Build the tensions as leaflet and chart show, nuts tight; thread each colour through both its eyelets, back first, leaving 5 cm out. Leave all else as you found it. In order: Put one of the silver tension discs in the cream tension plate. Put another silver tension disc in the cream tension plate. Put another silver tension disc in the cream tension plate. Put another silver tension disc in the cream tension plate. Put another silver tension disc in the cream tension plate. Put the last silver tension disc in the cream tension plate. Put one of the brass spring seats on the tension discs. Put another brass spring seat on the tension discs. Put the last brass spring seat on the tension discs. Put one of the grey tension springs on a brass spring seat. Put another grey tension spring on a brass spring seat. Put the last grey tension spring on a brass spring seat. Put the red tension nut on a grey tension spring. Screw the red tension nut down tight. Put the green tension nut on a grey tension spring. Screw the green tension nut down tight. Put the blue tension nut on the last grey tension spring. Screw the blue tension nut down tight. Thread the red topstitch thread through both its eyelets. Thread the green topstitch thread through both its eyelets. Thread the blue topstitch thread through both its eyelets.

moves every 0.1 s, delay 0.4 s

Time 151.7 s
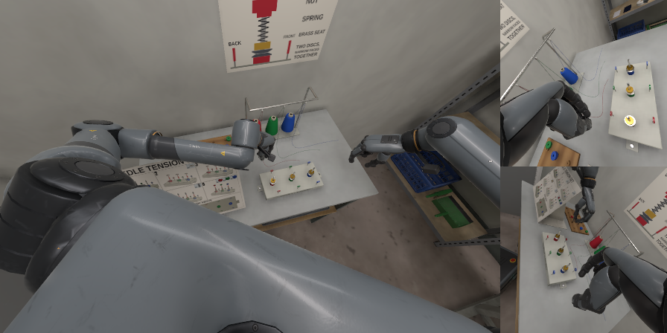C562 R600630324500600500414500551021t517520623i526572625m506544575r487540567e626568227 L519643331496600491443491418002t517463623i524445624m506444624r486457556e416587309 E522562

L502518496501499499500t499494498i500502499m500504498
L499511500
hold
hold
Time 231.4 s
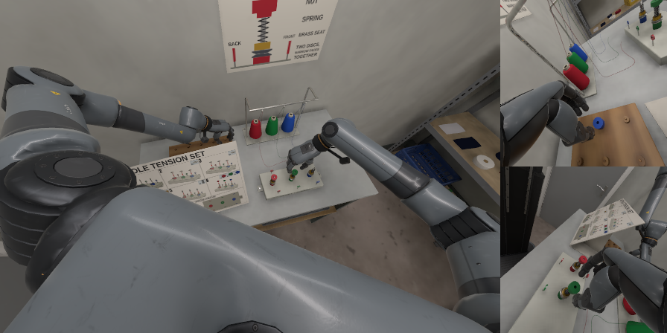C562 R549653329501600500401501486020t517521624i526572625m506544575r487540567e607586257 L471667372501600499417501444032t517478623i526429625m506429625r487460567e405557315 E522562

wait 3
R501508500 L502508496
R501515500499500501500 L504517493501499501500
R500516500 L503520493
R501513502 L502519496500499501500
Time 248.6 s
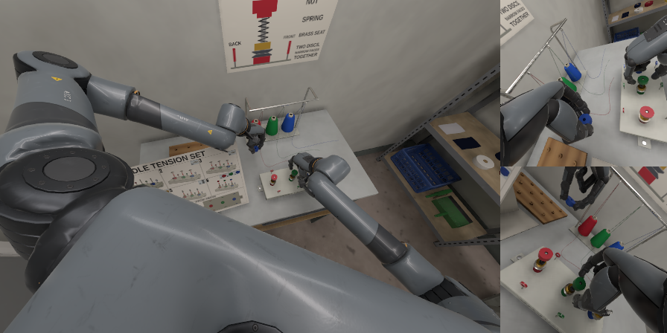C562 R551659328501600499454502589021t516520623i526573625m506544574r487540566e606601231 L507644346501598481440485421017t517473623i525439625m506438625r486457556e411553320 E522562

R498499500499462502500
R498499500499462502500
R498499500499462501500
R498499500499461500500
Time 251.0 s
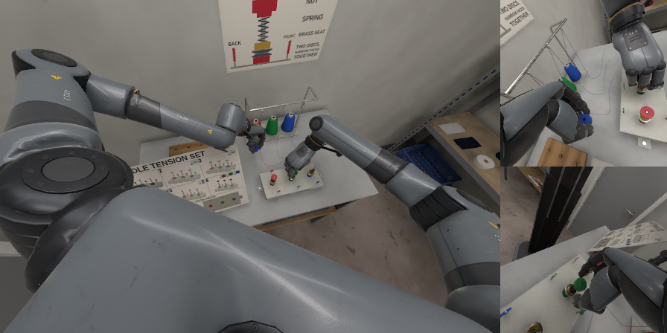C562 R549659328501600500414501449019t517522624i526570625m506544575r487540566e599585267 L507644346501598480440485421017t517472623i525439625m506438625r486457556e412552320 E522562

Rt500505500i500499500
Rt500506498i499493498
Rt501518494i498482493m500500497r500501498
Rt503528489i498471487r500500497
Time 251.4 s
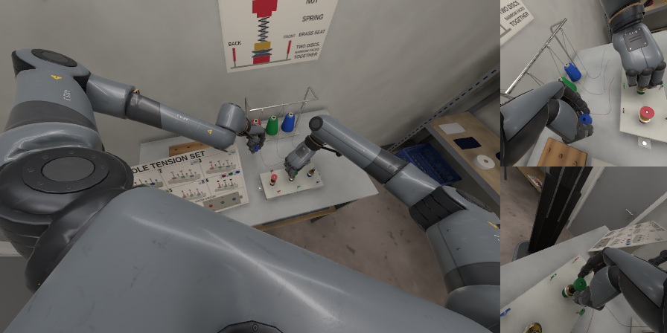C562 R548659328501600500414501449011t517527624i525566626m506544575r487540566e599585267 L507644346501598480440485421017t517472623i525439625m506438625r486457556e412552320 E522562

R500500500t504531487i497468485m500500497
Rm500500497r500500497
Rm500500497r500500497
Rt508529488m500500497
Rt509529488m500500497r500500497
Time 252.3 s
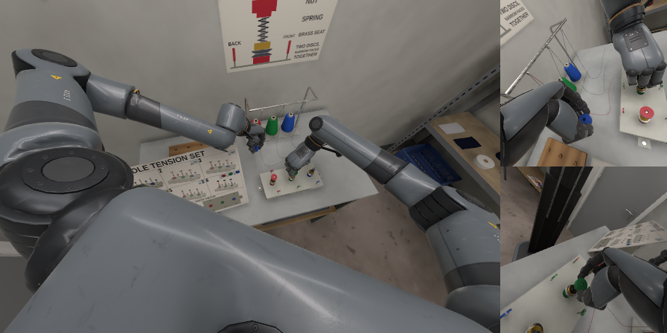C562 R549660328501600499414500449006t513531623i525563625m506544569r487540561e599585267 L507644346501598481440485421017t517472623i525439625m506438625r486457556e412552320 E522562

R501500502501523500500
R501500501501524500500e515500481
R501500501501523500500m500501499r500501499
R501500501500523500500
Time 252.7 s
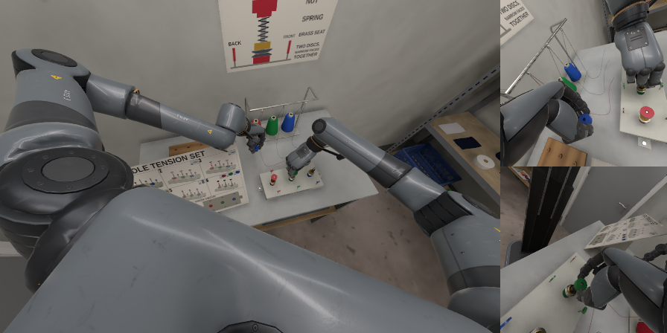C562 R549660328501600499406501466006t513531623i525563624m506544566r487541558e602586262 L507644346501598480440485421017t517472623i525439625m506438625r486457556e412552320 E522562

R501500501500523500500
R501500501501523500500t511529488
R502500501501522500500
R501500500500514500500
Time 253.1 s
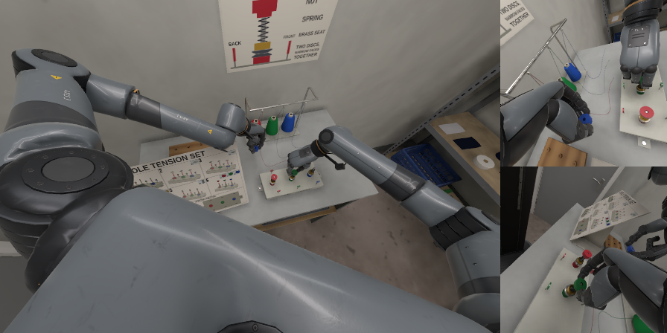C562 R549660329501600499400501500006t513531623i525563624m506544564r487542557e608587254 L507644346501598481440485421017t517472623i525439625m506438625r486457556e412553321 E522562

R501500500 L501500500
Lt502490498i500504499m500505498
Rt512529488
R501500500501502499500
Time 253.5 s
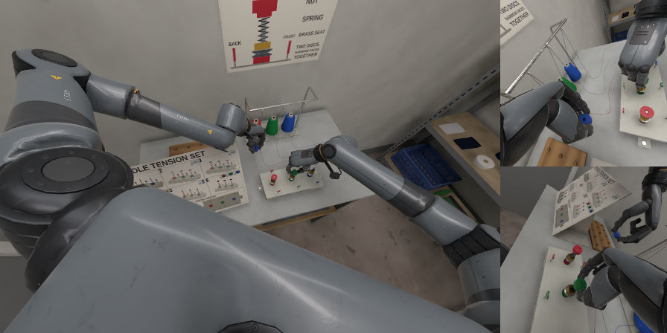C562 R549660329500600499405500532006t513531623i525563624m506545564r486542556e611588247 L507644346501598480440485421017t517472623i525439625m506438625r486457556e412553321 E522562

R502500500500510499500
R502500500500519500500
R502500500500523500500
R502500499501522499500
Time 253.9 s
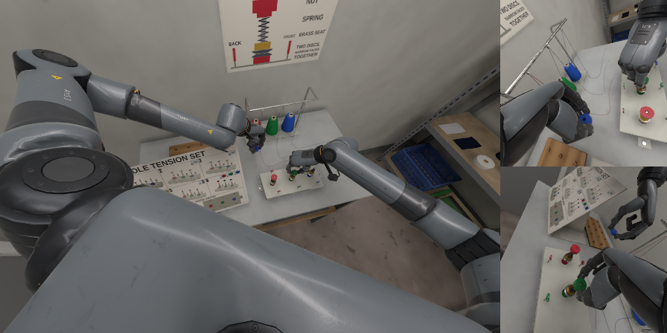C562 R550660328500600499406500534006t513531623i525563624m506545564r486542556e611588247 L507644346501598480440485421017t518472624i525438625m506438625r486457556e412553320 E522562

R502500499501514499500t512530487i498470485
hold
R501500500500501500500
hold
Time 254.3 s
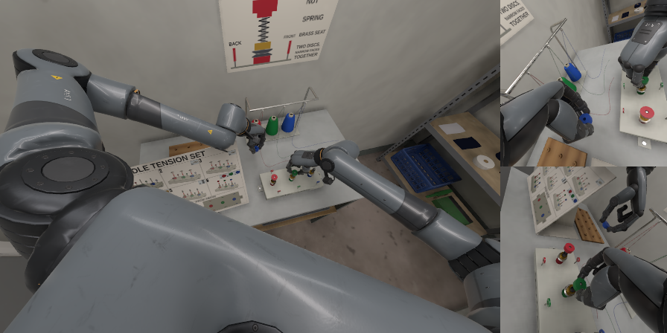C562 R550660328500600499418501557006t514531623i525563624m506545564r486542556e612591240 L507644346501598480440485421017t518472624i525438625m506438625r486457556e412553320 E522562

R501500500500502500500 Lt500491498
R502500500500510500500
R501500500500519499500 L499500500
R501500499500523499500t513530487
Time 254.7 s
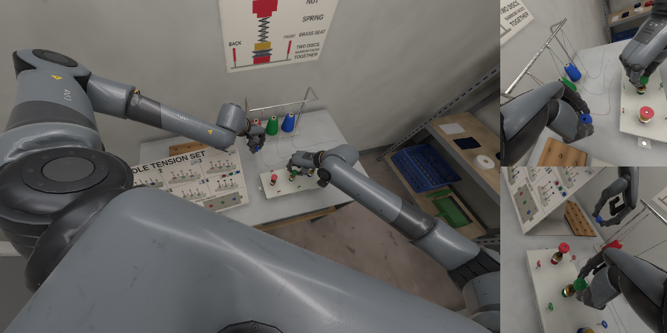C562 R550660328500600500423501564006t514531623i525563624m506545564r486542556e612592239 L507644346501598480440485421017t518472624i525438625m506438625r486457556e412553320 E522562

R501500499500522500500
R501500500500514500500
hold
hold
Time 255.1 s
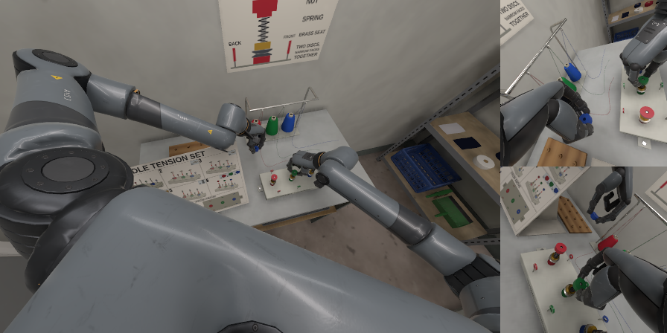C562 R550660328501600499436501577006t514531623i525563624m506545564r486542556e609597234 L507644346501598480440485421017t517472624i525438625m506438625r486457556e412553320 E522562

R501500499500510499500
R501499499500520499500
R501499498500524500500
R500499499500522500500
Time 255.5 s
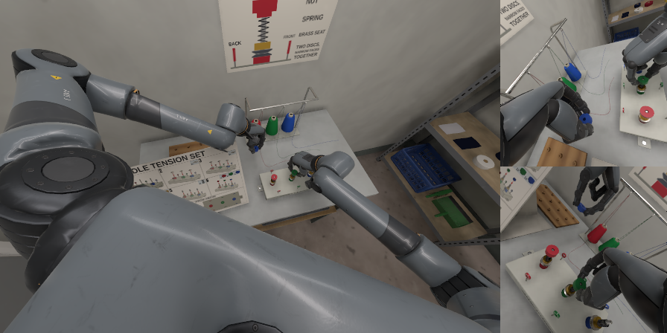C562 R550660328500600499449501586006t514531623i525563624m506545564r486542556e607600231 L507644346501598480440485421017t517472624i525438625m506438625r486457556e412553320 E522562

R500499499500514499500t514530487
hold
R501500500500502500500
hold
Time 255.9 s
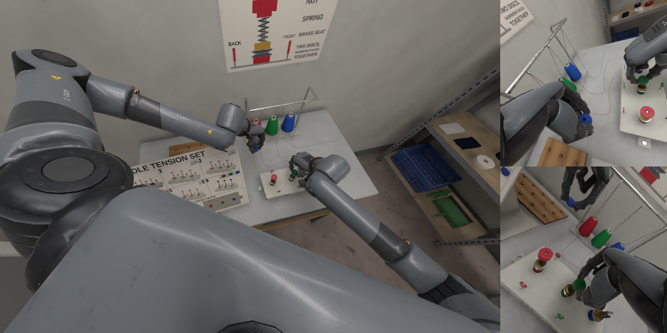C562 R551660328500600499474501596006t514531623i525563624m506545564r486542556e599607226 L507644346501598480440485421017t517472624i525438625m506438625r486457556e412552320 E522562

R500499499500503500500
R500499499500511499500
R500499499500519499500t516530487i498469485
R500499499500523500500
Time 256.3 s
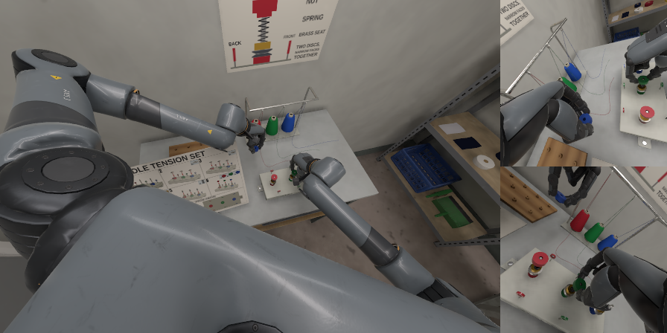C562 R551660328500600499481501598006t514531623i525563624m506545564r486542556e598608225 L507644346501598480440485421017t517472624i525438625m506438625r486457556e412553320 E522562

R498499498500522500500 L500499499
R493499497501514500500
R492499498
hold
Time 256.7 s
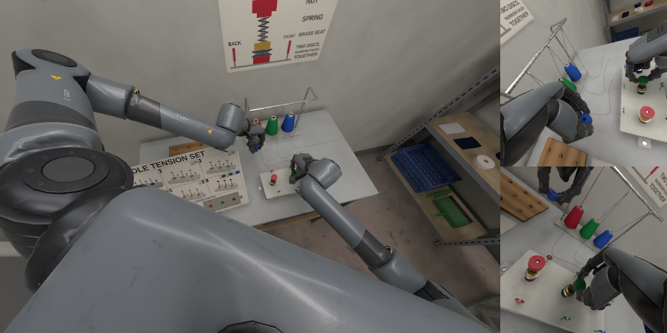C562 R552660328501600499500501600005t517531623i525561624m506545564r486542556e591612223 L507644346501598480440485421017t517472624i525438625m506438625r486457556e411553320 E522562

R492499499
Rt508522492i498478490 L498498500
Rt503508498i499492497 L498492500
R492497499t500499500i500501500 L498486499501500500500
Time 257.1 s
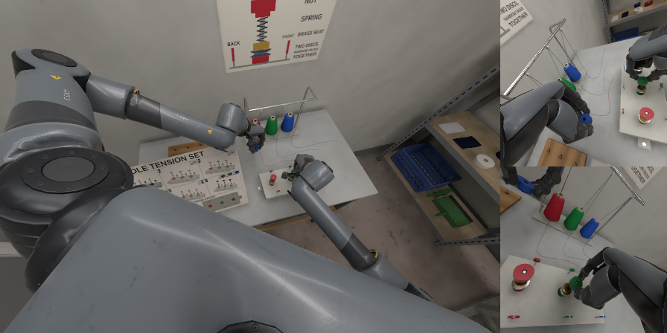C562 R552660327501600500517500599005t518532623i525561624m506545564r486542556e587614222 L507644346501598480440485421017t517472624i525438625m506438625r486457556e411552320 E522562

R493488499t501499500i500501500 L499485499504500501500
R494477499500499501500t502498500i500501500 L500487498509500502500
R499474499501493501500t503499500i500501500 L501494499513499504500
R506479498502488500500t501493500i501506500m500499504r500499503 L503502500516499505500t500490497i500505499
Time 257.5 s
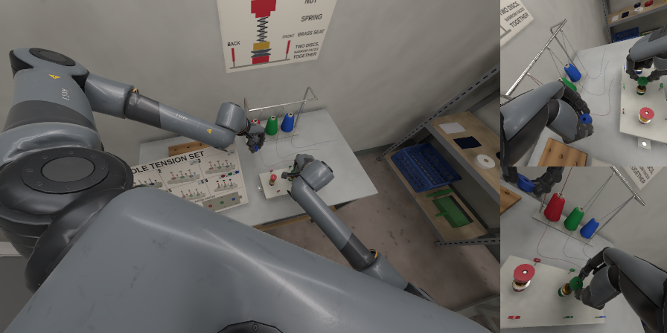C562 R552660327501600500517500599006t516531623i525562624m506545564r486542556e587614222 L507642346501598481440485421017t517472624i525438625m506438625r486457556e410551320 E522562

R513485498502484500500t500491500i501508500m500500506r500499505 L507509501517500505500t501488497m500506497e511518506
R518490498502482500500t499493500m500500506r500500506 L509513502518500504500t501487496i500506498m500507497
R521494497502482499500i500504500m500500506r500499506e531478492 L512515504518499504500i500507498
R523496497502482499500m500500505r500499505 L516515505517499503500t501488497i500506498m500506497
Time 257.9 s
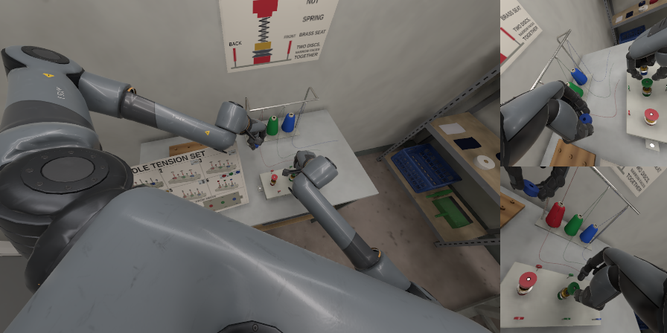C562 R552651327500600501510499599009t518529623i525564625m506545564r486542556e592613222 L508638346497600496441495419017t517472624i525438625m506438625r486457556e412554320 E522562

R524497497502482500500m500500504r500499504 L528506503514499502500t501487496i500506498m500507497
R524497498501482500500 L540495500509499500500t501489497m500506497
R524497498500482499500 L547485497503499498500t501490498i500505499m500505498e539511512
R524496498500482499500m500500501 L547480493498499498500t501491498i500504499e537502512
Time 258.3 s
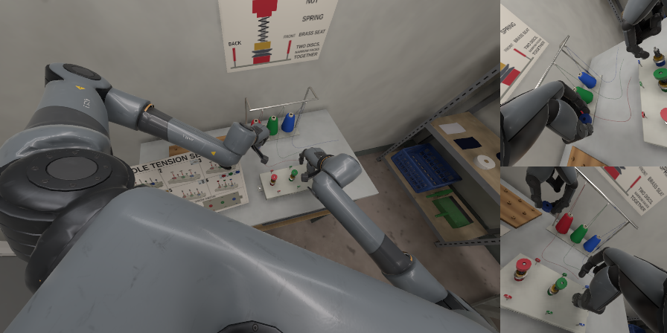C562 R559647326502600504484496599020t517521623i526571624m506544571r487541563e604604219 L511643348490597522442512420017t517472623i525438625m506438625r486457556e420565323 E522562

R522495498500482499500 L545478489495499497500t501490498e536502509
R522494499499482499500 L545480486493499497500t501490498e535504506
R522494499498482499500 L546485483491499496500e538504504
R522493500498482499500 L547490482490499496500t501489497i500505499
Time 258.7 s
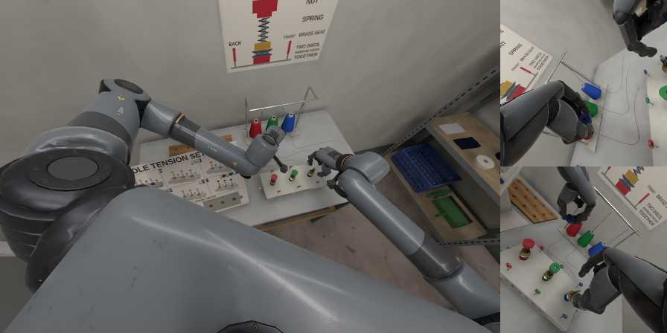C562 R569646325501600506458495591021t517521623i526572624m506544574r487541566e616591219 L528640349490594532443521420017t517472623i525438625m506438624r486457556e436570328 E522562

R522493500498482500500 L547500481490499496500t501488497i500506499m500506498
R522492501498481500500 L545510480490499497500t502486496i500506498m500507497
R521491501498481500500 L538524483491499497500i500507498e534515490
R520491501497482500500 L529534487492499497500e526516488
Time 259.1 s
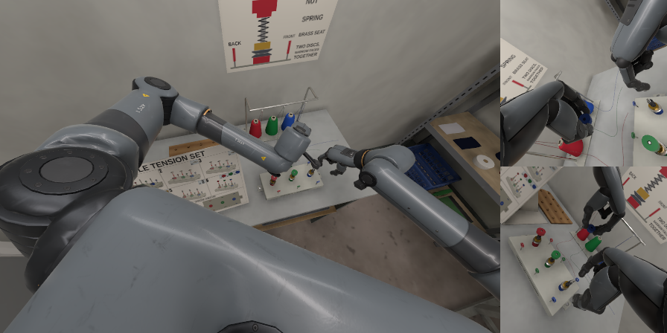C562 R579643325502600506435497576021t517521623i526572624m506544575r487541566e623578223 L549633342494598520445514417017t517472623i525438625m506438625r486457556e452572330 E522562

R521490502497482499500 L517538492493499498500e516517488
R520491503497482500500 L507535496495499498500e508515490
R518492503498484500500 L501528499
R515493503498488500500 L499520500
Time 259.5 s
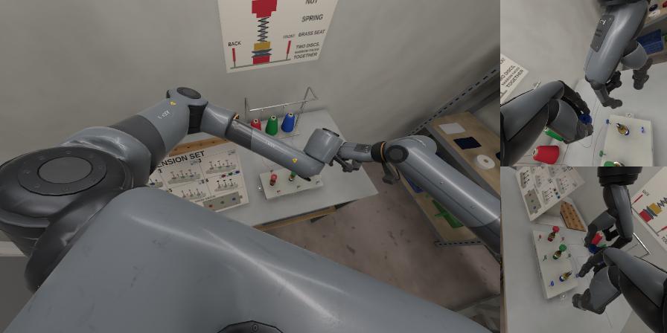C562 R588640325501600504416499555021t517521623i526572624m506544575r487541566e624573228 L567640334498600506447504415017t517471623i525438625m506438625r486457556e467579326 E522562

R508496501499493500500 L499510500t501491498i500505499m500505499
hold
R500500499 Lm500505498
hold
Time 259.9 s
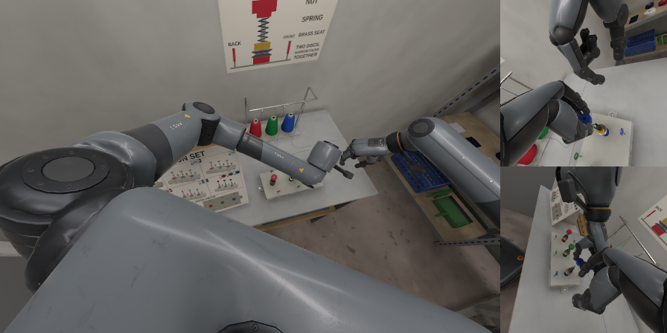C562 R597636326501600501405500533021t517521623i526572624m506544575r487541566e623572235 L571654332500600500448500414017t517471623i525438625m506438625r486457556e470584322 E522562

R500500500
hold
L499500501
R501500500 L499501502
